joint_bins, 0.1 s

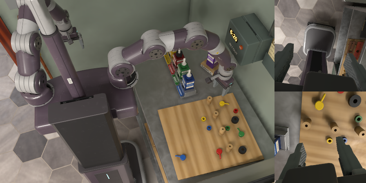R joints 93 61 12 74 1 33 -25, 40 -666 215, 1 0 -100, -93 -36 -1, 57. L joints -22 34 10 109 0 27 22, 411 47 336, 0 0 -100, 0 -100 0, 94. Torso joints 938. Base. Camera -714 -186 1511, 54 -4 -84, -19 -98 -8

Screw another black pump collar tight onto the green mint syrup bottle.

132 137 123 115 128 137 104 155 128 128 128 128 128 128 128 255 128 128 128 128
